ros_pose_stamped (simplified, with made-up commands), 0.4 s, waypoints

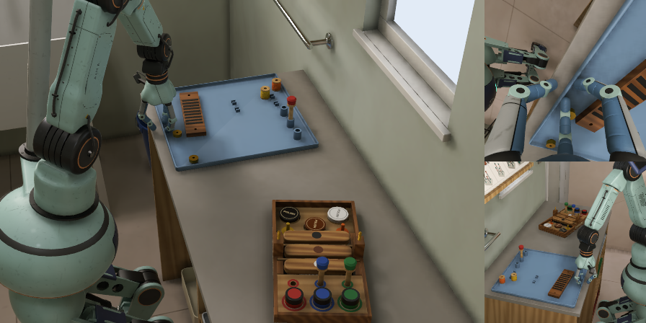R 227 250 20, 1 0 -100, 100 -3 1, 30, tips 0 -23 147, 20 12 146, -20 12 147. Base. Camera -55 -1416 1189, 24 75 -61, 95 -30 0
pose: {position: {x: 0.2274, y: 0.2505, z: 0.0202}, orientation: {x: 0.718, y: 0.696, z: 0.003, w: 0.002}}
gripper: {position: 0.0302}
thumb: {thumb_x: 0.0000, thumb_y: -0.0227, thumb_z: 0.1467}
index: {index_x: 0.0199, index_y: 0.0119, index_z: 0.1461}
middle: {middle_x: -0.0203, middle_y: 0.0118, middle_z: 0.1468}
base: {forward: 0.0000, left: 0.0000, turn_left: 0.000}

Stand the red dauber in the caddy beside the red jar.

pose: {position: {x: 0.2127, y: 0.2505, z: 0.0202}, orientation: {x: 0.718, y: 0.696, z: 0.002, w: 0.001}}
thumb: {thumb_x: 0.0000, thumb_y: -0.0231, thumb_z: 0.1470}
index: {index_x: 0.0200, index_y: 0.0112, index_z: 0.1473}
middle: {middle_x: -0.0202, middle_y: 0.0111, middle_z: 0.1461}
base: {forward: -0.0006, left: 0.0000, turn_left: 0.000}
